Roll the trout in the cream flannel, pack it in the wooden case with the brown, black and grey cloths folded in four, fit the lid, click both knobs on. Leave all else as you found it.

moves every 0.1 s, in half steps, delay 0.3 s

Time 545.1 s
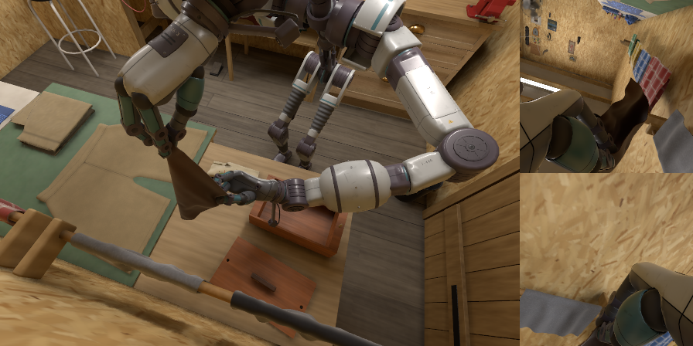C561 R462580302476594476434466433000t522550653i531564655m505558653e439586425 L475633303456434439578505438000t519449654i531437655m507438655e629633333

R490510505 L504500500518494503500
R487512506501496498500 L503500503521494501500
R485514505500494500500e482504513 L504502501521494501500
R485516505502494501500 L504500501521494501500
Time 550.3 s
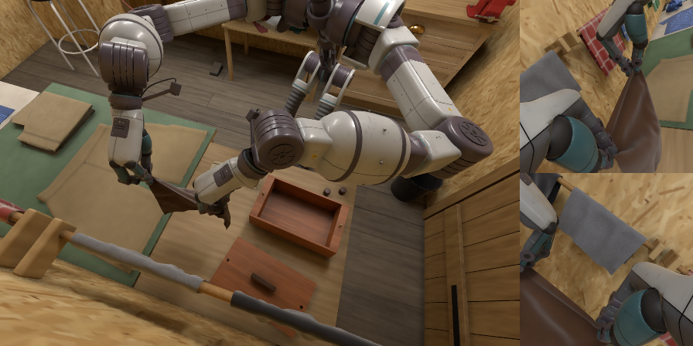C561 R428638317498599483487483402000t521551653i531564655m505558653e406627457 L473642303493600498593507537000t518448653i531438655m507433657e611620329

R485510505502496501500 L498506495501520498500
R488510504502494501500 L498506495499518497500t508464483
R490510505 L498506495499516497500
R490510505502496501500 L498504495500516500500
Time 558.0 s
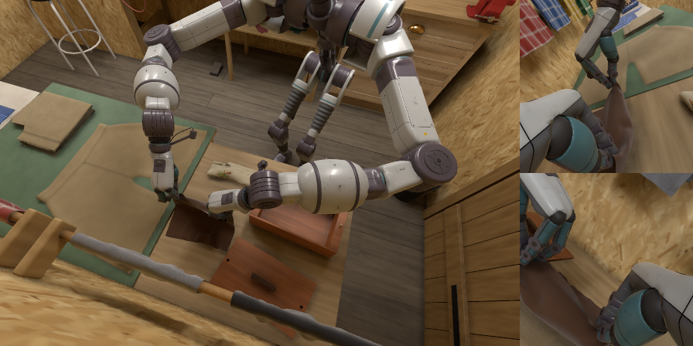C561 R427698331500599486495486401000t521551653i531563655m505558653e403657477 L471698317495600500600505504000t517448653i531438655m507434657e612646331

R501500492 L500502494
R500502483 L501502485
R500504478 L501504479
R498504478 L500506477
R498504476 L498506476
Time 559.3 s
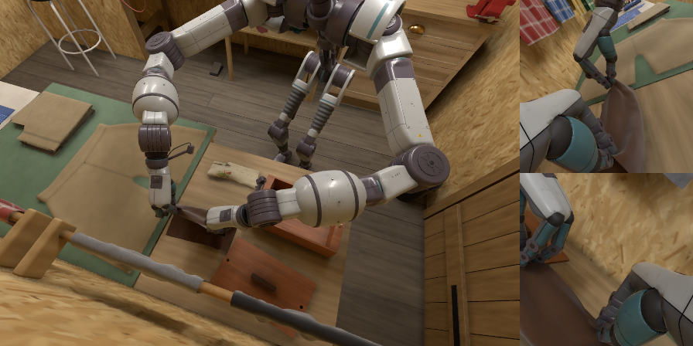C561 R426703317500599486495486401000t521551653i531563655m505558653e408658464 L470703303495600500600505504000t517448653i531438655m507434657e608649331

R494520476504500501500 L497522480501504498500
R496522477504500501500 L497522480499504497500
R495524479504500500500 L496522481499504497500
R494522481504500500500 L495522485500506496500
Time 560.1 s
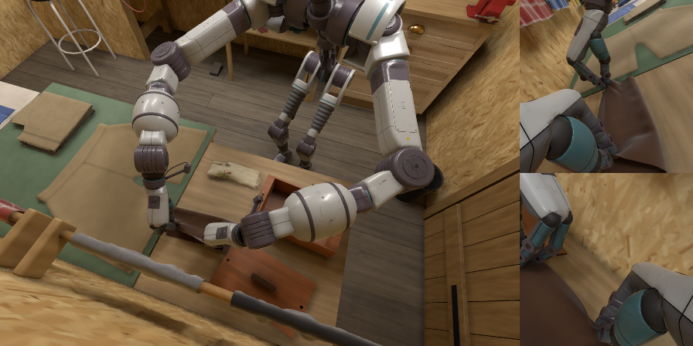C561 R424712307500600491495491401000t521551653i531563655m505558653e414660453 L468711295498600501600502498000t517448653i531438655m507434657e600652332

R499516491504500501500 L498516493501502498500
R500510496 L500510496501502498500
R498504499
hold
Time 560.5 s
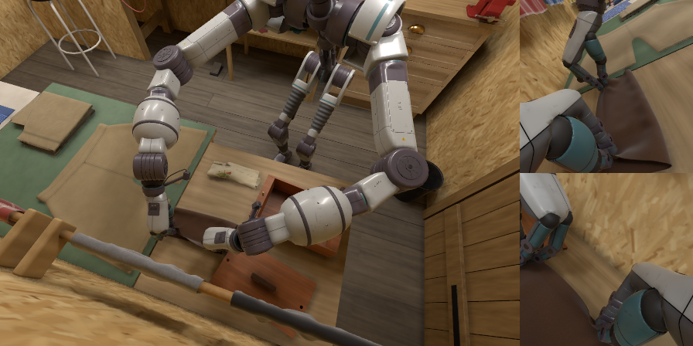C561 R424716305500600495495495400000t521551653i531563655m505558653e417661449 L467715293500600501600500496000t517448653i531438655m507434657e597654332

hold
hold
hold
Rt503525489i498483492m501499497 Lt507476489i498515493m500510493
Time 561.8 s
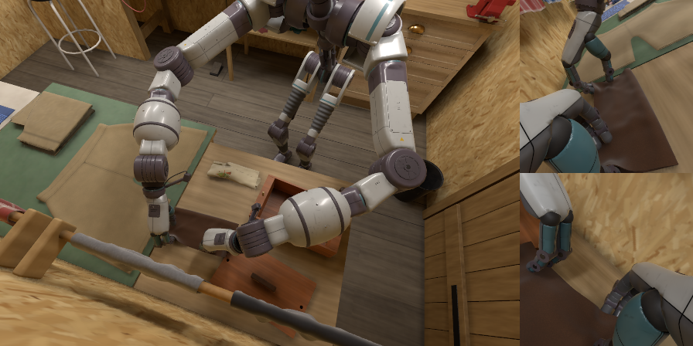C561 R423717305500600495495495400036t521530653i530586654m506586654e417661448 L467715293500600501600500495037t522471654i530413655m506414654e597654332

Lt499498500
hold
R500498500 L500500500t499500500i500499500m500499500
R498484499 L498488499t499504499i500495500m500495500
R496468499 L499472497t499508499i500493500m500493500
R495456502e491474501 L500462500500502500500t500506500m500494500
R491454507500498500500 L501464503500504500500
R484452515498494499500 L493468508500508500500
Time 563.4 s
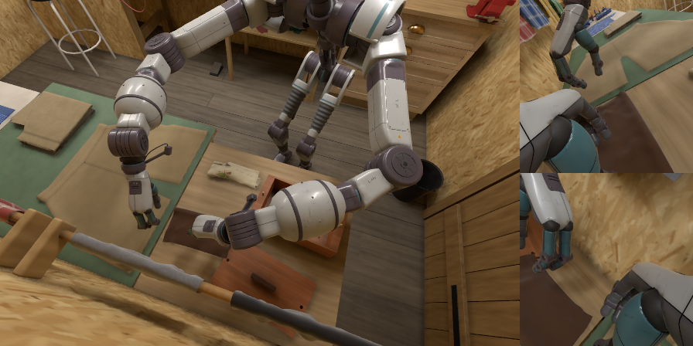C561 R413696317500600491508491401035t521530653i530586654m505585654e407653463 L460702300500600500598500479050t521477653i530407655m506407654e589649331

R490490539496488499500 L480500514502506501500
R493494523 L488502508500504500500
R498498506501498498500
R503500499
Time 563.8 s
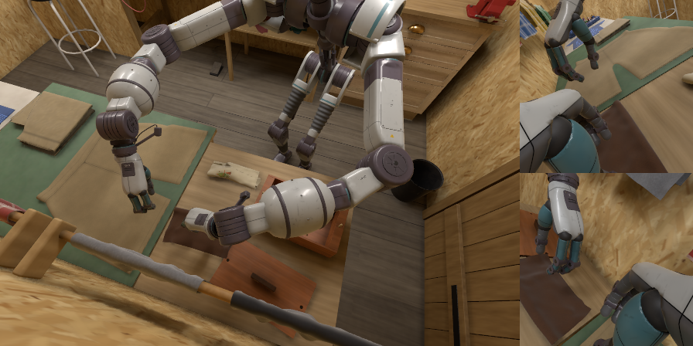C561 R409691328502599486520486403035t521530653i530586654m505585654e403653473 L454702305500600500596500470050t521477653i530407655m506407654e584650332

hold
Lt501498500i500502500m500501500
L495504502m500502500
L489512502500498500500
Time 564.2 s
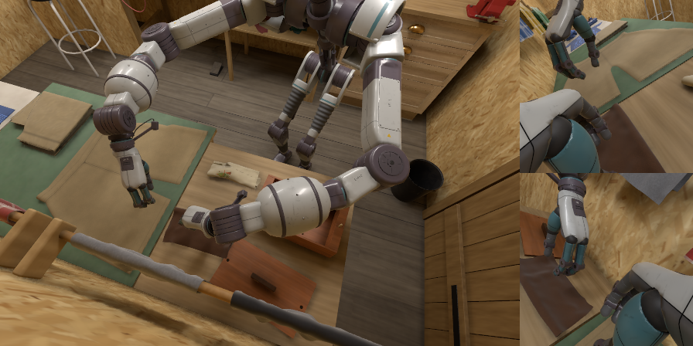C561 R409691329503599487521486403035t521530653i530586654m505585654e402653474 L454702305500600500595500470050t521477653i530407655m506407654e583650332

L484520503500496500500
L483524500500494500500
L485526501500494500500
L486528503500496500500
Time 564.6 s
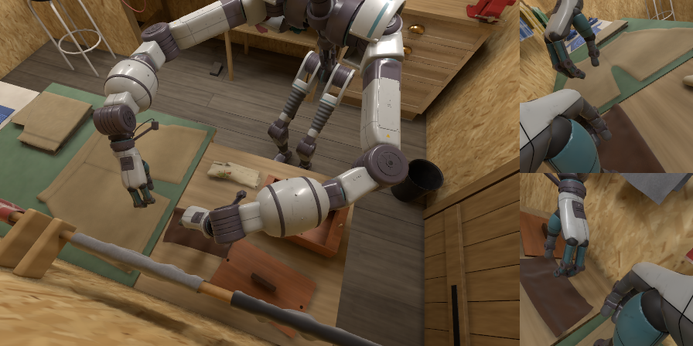C561 R409691329503599487520486403035t521530653i530586654m505585654e403653474 L452704306500600500596500471046t522475653i530409655m506408654e581651333

L490530503500496500500
L495530502
L497528501499498502500
L497528501
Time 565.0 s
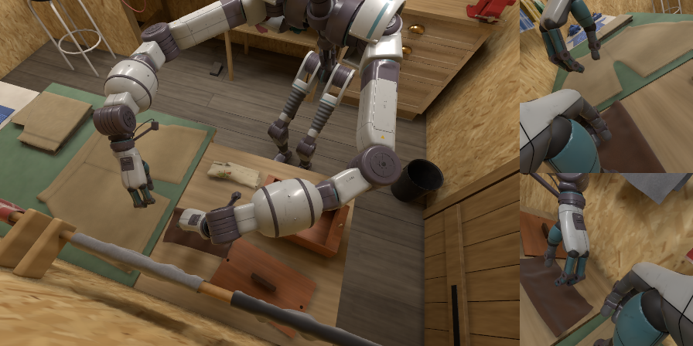C561 R409691329503599487520486403035t521530653i530586654m505585654e403653474 L449711306500600501597500475046t522475653i530409655m506409654e579654334

L500526500e497506501
L500522500
hold
L500510500t499500500
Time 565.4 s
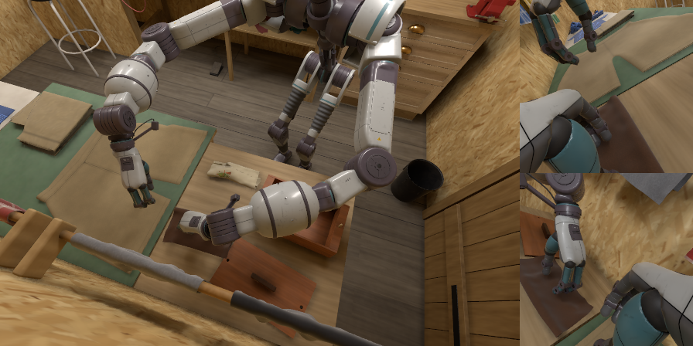C561 R409691329503599487520486403035t521530653i530586654m505585654e403653474 L448716306500600501597500476046t522475653i530409655m506409654e578657335

Li500499500
hold
hold
Lt499499500
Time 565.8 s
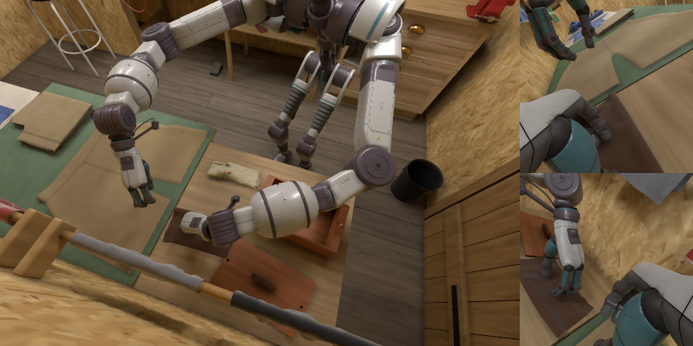C561 R409691329503599487520486403035t521530653i530586654m505585654e403653474 L448717306500600500597501476046t521476653i530409655m506409654e578657335

L500508500
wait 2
Lt500497500i500503500m500503500
Lt500495500i500505500m500504500
Li500505500m500505500
Lt500495500i500506500m500504500
Lt500495500i500506500m500504500
Lt500495500i500506500m500504500
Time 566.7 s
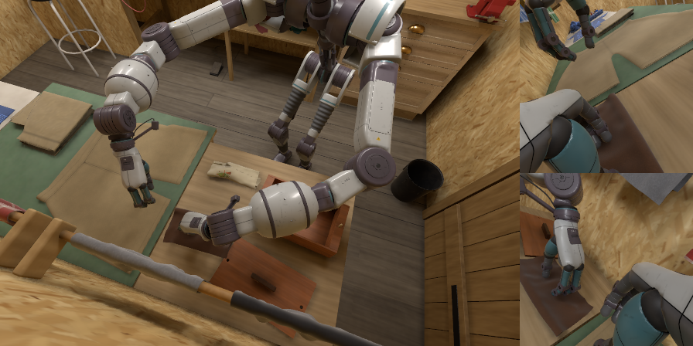C561 R409691329503599487520486403035t521530653i530586654m505585654e403653474 L448717306500600500597500476039t522473653i530414655m506413654e578657335

Lt500495500i500506500m500504500
Lt500494500i500506500m500504501
Lt500494500i500506500m500504501
Lt500494500i500507500m500505500
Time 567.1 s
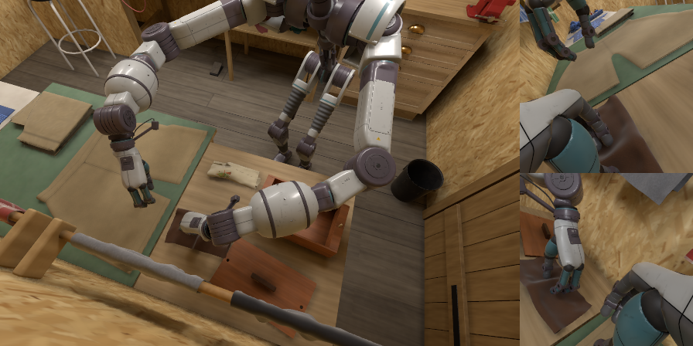C561 R409691329503599487520486403035t521530653i530586654m505585654e403653474 L448717306500600500597500476030t521470654i530420655m506418654e578657335

Lt500494500i500507500m500506500
Lt500494500i500507500m500506500
Lt500493500i500507500m500505500
Lt500493499i500508499m500506499
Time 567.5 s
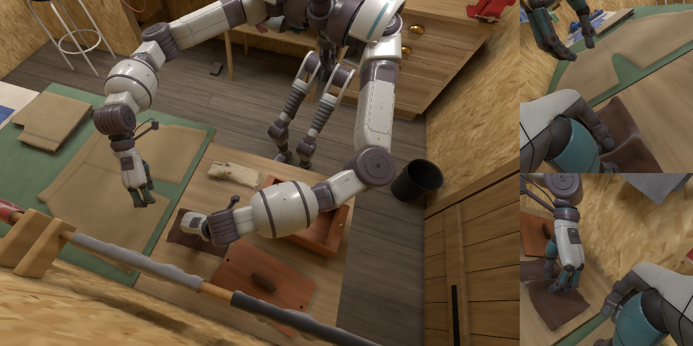C561 R409691329503599487520486403035t521530653i530586654m505585654e403653474 L448717306500600500597501476018t521464654i530428655m506424655e578657335

Lt500492499i500508498m500506499
Lt500497499i500504499m500505500
Lm500505500
Lt501497499m500505500
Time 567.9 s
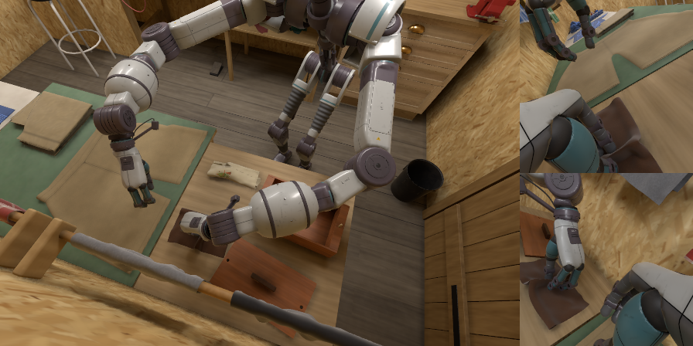C561 R409691329503599487520486403035t521530653i530586654m505585654e403653474 L448717306499600500597501476008t521461654i530433656m506431654e578657335

Lm500506500
Lt501495499i500504499m500500499
Lt501491498i500506498m500500499
Lt502488497i500508497m500501498
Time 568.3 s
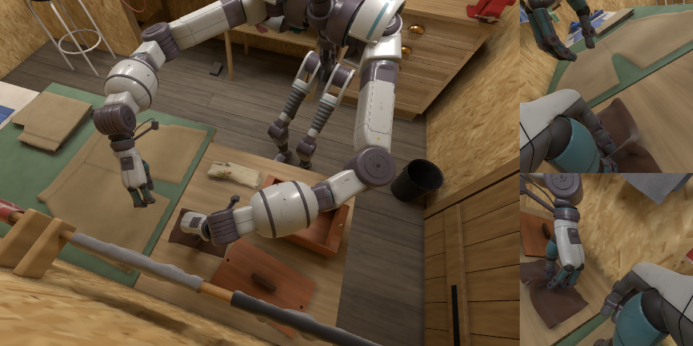C561 R409691329503599487520486403035t521530653i530586654m505585654e403653474 L448717306499600500597501476004t521460654i530435655m506437655e578657335

Lm500502499
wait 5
L500502500t502487497i499508497m500503499
L500496500t503476492i498515494m501507497
L500490500t505465486i498523490m501511495
L500484500t505465485i498525488m501511494
L500480500t505464485
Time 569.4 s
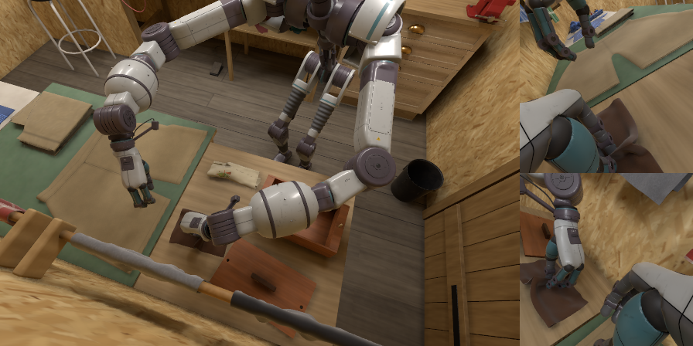C561 R409691329503599487520486403035t521530653i530586654m505585654e402653474 L448717306500600501597500476000t521457653i530436655m506436654e578657334

L500478500i499525488m501510495
L500478500
L500480500t505463484
L500482500i499526488m501511494
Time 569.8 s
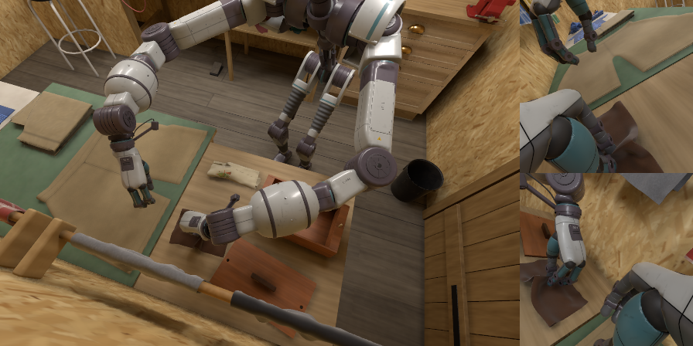C561 R409691329503599487520486403035t521530653i530586654m505585654e403653474 L448713306499600501597501476000t521457653i530437655m506438654e579655334

L500482500
L500484500
L500488500
L500494500
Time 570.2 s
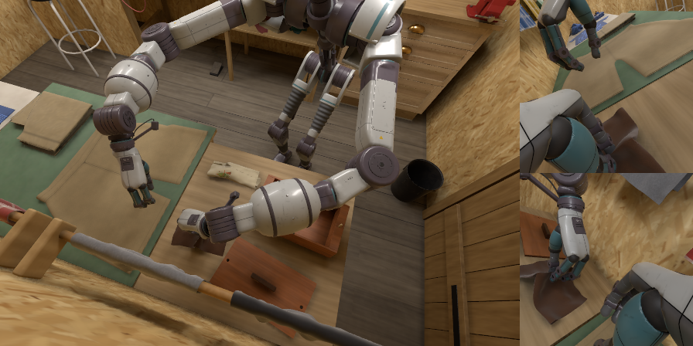C561 R409691329503599487520486403035t521530653i530586654m505585654e403653474 L448709306499600501597501476000t520457653i529437655m505438654e579653334

hold
hold
hold
L500488500t506462484
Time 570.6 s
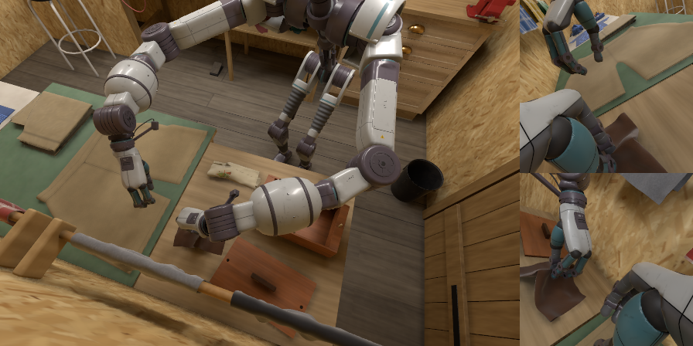C561 R409691329503599487520486403035t521530653i530586654m505585654e403653474 L448707306500600501597501476000t520457653i529437655m505438654e579653333

L500478500e498484495
L500470500m502511495e500478494
L500468500
L501460498m501511494
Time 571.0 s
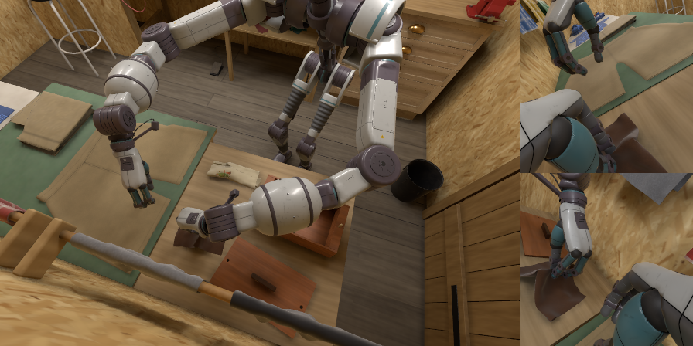C561 R409691329503599487520486403035t521530653i530586654m505585654e403653474 L448705306499600501597501476000t520457653i529437655m505438654e579651333

L500458500m500511494
L500458500
L502458501
L504456501
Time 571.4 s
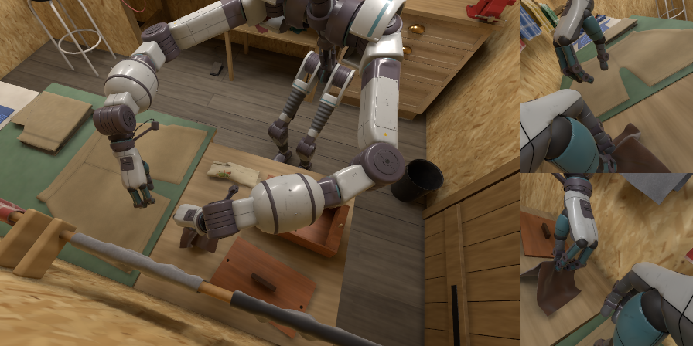C561 R409691329503599487520486403035t521530653i530586654m505585654e402653474 L448697306499600500597501476000t520457654i529437655m506439654e580647332

L505458504e504476495
L509460505e508476495
L513460505e515478495
L517466506
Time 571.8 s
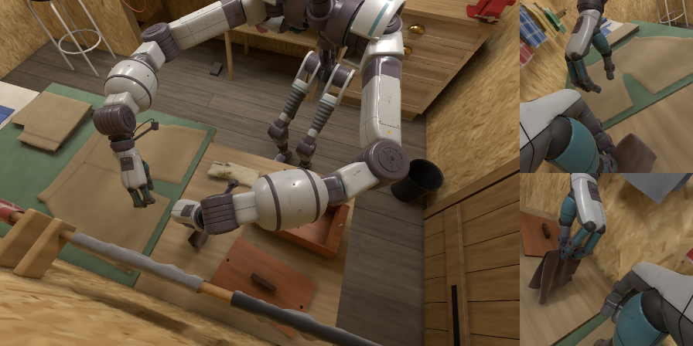C561 R409691329503599487520486403035t521530653i530586654m505585654e402653474 L449687307499600501597501475000t520457654i529437655m507439654e580643331

L516468508
L512472507
L511476506
L507488503
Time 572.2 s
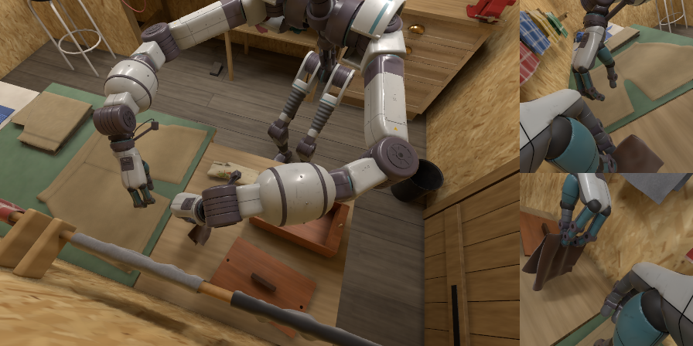C561 R409691329503599487520486403035t521530653i530586654m505585654e402653474 L452680308499600500597501476000t520457654i529437655m507439654e584639330

L502496501
hold
hold
hold
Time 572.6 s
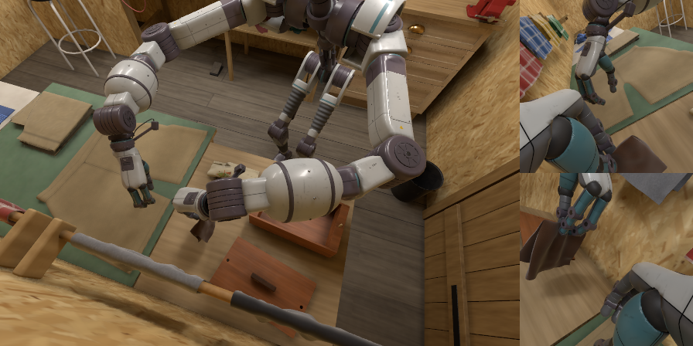C561 R409691329503599487520486403035t521530653i530586654m505585654e402653474 L454676309499600500597501476000t520457654i529437655m507439654e586638330

hold
hold
hold
hold
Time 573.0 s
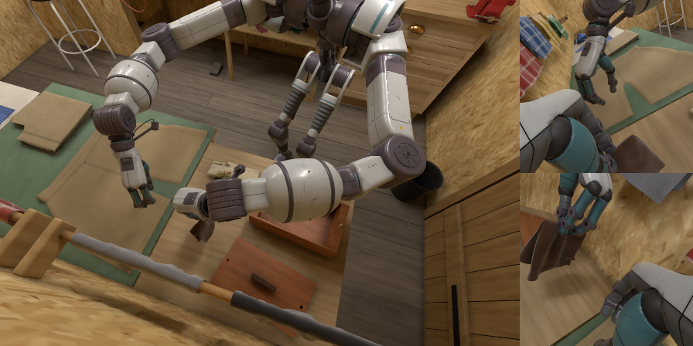C561 R409691329503599487520486403035t521530653i530586654m505585654e402653474 L454676309500600501597501476000t520457654i529437655m507439654e586638330

hold
hold
hold
L511486504
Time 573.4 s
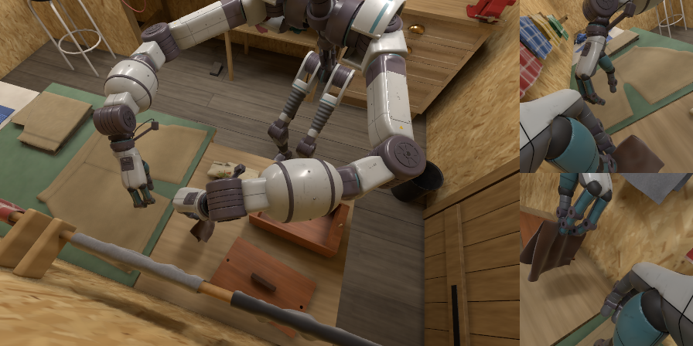C561 R409691329503599487520486403035t521530653i530586654m505585654e402653474 L454676309500600501597501476000t520457654i529437655m507439654e586638330

L521470506500502500500
L529460509500504500500
L532458512
L536458512500504500500e534476496
L538458512
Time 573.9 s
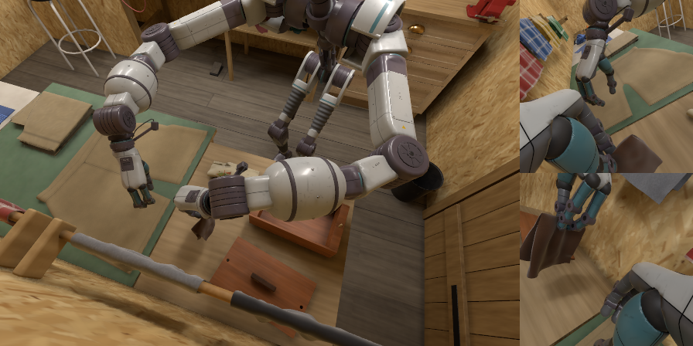C561 R409691329503599487520486403035t521530653i530586654m505585654e402653474 L457672310499600500597501475000t520457654i529437655m507439654e589636329

L544462514501504498500
L547466518501504498500
L551474519500504500500
L556484521502506501500
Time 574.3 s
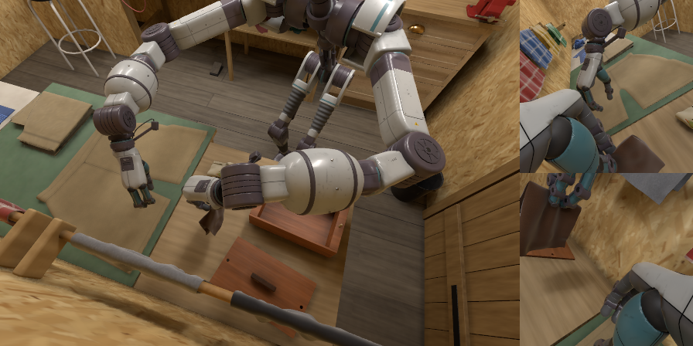C561 R409691329503599487520486403035t521530653i530586654m505585654e402653474 L465663313499600500596501472000t520457654i529437655m507439654e597632329

R500500500 L562490528503506499500
L568492534503506499500e566494506
L573494538501506498500
L576494537501504498500
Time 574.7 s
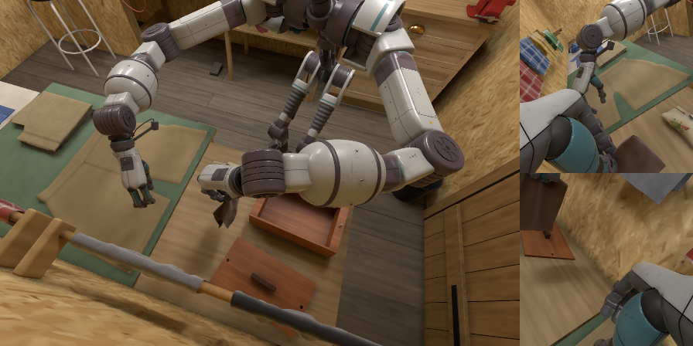C561 R409691329503599487520486403035t521530653i530586654m505585654e402653474 L477658318499600500595501469000t520457654i529437655m507439654e609632329

L576494535503506499500
L572496529503506499500
L566500518503506499500e560498516
L561504508e554496516
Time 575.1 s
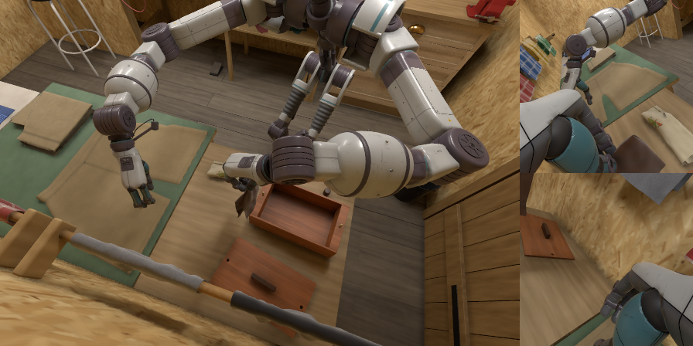C561 R409691329503599487520486403035t521530653i530586654m505585654e402653474 L495656327499600500593501464000t521457654i529437655m507439654e626631332

L559522497503504499500e553506518
L556544493503504499500e549516518
L540552491e541512516
L524558494500502500500e522518510
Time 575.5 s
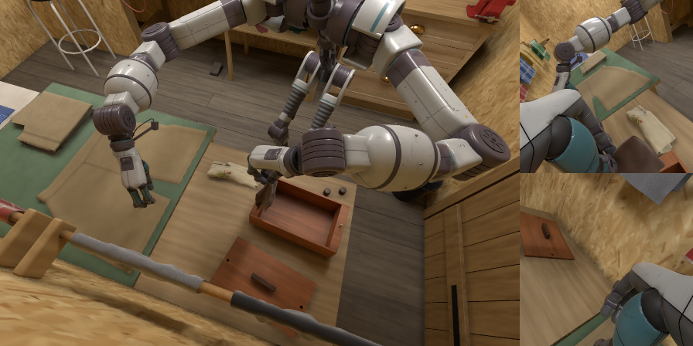C561 R409691329503599487520486403035t521530653i530586654m505585654e403653474 L509658329500600500592501461000t521457654i529437655m507439654e639632336

L510556497e512518507
L503554499501500498500
L502552501
L500548500
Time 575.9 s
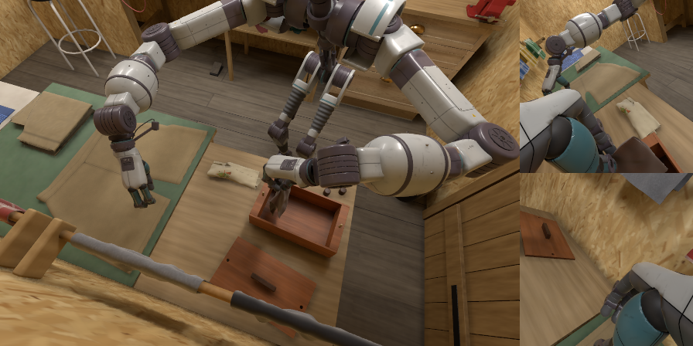C561 R409691329503599487520486403035t521530653i530586654m505585654e402653474 L515669328499600501592501460000t521457654i529437655m507439654e645635338

L502546501
L502540501
L499524502
L499508502
